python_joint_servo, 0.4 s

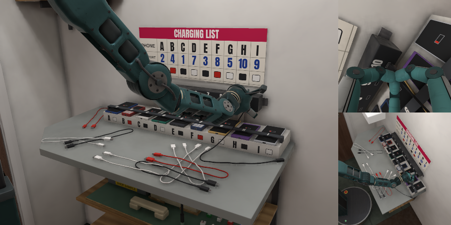R joints 6 31 36 138 -39 39, 730 35 129, 80 29 -53, -50 -18 -85, 0, tips 0 -6 135, 7 4 136, -7 4 135. Torso joints 811. Base. Camera -127 -645 491, 57 76 -33, 79 -61 -3
arm.servo_j([0.101, 0.543, 0.637, 2.403, -0.688, 0.679])
arm.gripper.move(0.000)
arm.move_thumb(0.000, -0.006, 0.135)
arm.move_index(0.007, 0.004, 0.136)
arm.move_middle(-0.007, 0.004, 0.135)
torso.move(0.811)
base.move(0.000, 0.000, 0.000)

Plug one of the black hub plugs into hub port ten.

arm.servo_j([0.088, 0.625, 0.477, 2.476, -0.741, 0.587])
arm.move_thumb(0.000, 0.003, 0.129)
arm.move_index(-0.008, -0.004, 0.124)
arm.move_middle(0.007, -0.004, 0.124)
